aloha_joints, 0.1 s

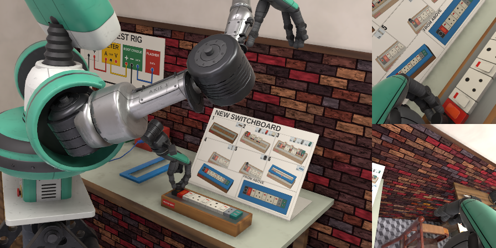R joints 122 37 -70 86 -97 105 -133, 474 -147 607, 0 0 -100, 100 0 0, 96, tips 15 -12 123, 21 106 124, 4 106 125, -13 107 122, -28 104 102. L joints 34 65 -62 122 21 -68 74, 422 235 74, -1 2 -100, -99 -17 0, 13, tips 15 -31 124, 24 -60 126, 6 -59 125, -10 -40 63, -21 -39 56. Torso joints 355. Base. Camera -129 -1068 744, 38 87 -31, 92 -38 6
[0.602, 1.131, -1.091, 2.130, 0.372, -1.179, 1.297, 0.14, 0.015, -0.031, 0.124, 0.024, -0.060, 0.126, 0.006, -0.059, 0.125, -0.010, -0.040, 0.063, -0.021, -0.039, 0.056, 2.124, 0.647, -1.218, 1.502, -1.692, 1.838, -2.319, 1.00, 0.015, -0.012, 0.123, 0.021, 0.106, 0.124, 0.004, 0.106, 0.125, -0.013, 0.107, 0.122, -0.028, 0.104, 0.102, 0.355, 0.000, 0.000, 0.000]

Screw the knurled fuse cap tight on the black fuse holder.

[0.664, 1.254, -1.145, 2.088, 0.624, -0.788, 0.799, 0.01, 0.016, -0.046, 0.120, 0.022, -0.051, 0.123, 0.006, -0.052, 0.122, -0.010, -0.040, 0.060, -0.021, -0.039, 0.054, 2.123, 0.649, -1.218, 1.504, -1.692, 1.838, -2.319, 1.00, 0.015, -0.012, 0.123, 0.021, 0.106, 0.124, 0.004, 0.106, 0.125, -0.013, 0.107, 0.122, -0.028, 0.104, 0.102, 0.355, 0.000, 0.000, 0.000]
